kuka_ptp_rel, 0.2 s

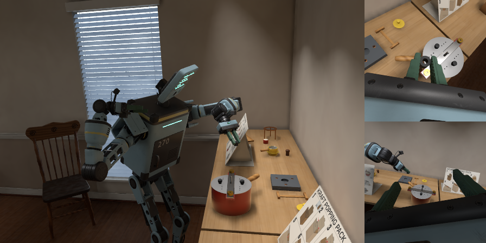R joints 60 63 50 140 -70 87 9, 255 -320 525, 81 58 -7, 57 -74 35, 110. L joints 121 32 -87 112 -119 70 64, 554 50 302, 69 -28 -67, -38 -92 0, 21. Torso joints 467. Base. Camera 1321 -1230 838, -64 72 -27, 75 65 -5

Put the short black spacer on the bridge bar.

R: PTP_REL {A1 0.07, A2 0.10, A3 -0.03, A4 -0.08, A5 0.02, A6 -0.06, A7 -0.02}
L: PTP_REL {A1 0.32, A2 -7.25, A3 -0.76, A4 -6.23, A5 0.29, A6 -1.72, A7 -0.74}
L: GRIP(0.5)
